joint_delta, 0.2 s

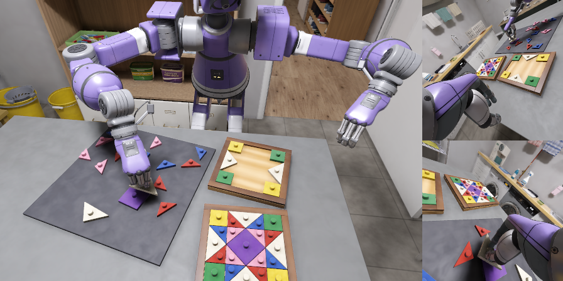R joints 116 48 -86 96 74 -56 22, 604 -144 68, 0 0 -100, 86 50 0, 2, tips 15 33 125, 16 57 126, 7 44 66, -10 41 59. L joints 31 82 20 102 104 -78 -29, 446 404 151, 0 0 -100, -76 65 0, 25, tips 15 -27 124, 21 -67 125, 4 -67 125, -12 -67 122. Torso joints 366. Base. Camera 1040 86 638, -74 -8 -67, -11 99 1

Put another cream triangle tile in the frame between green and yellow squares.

R497446502525450476582498t501508498i502492498m500500501r500500500 L500499501500500499500499t500500500i500500499m500501500r500500500 B500500500
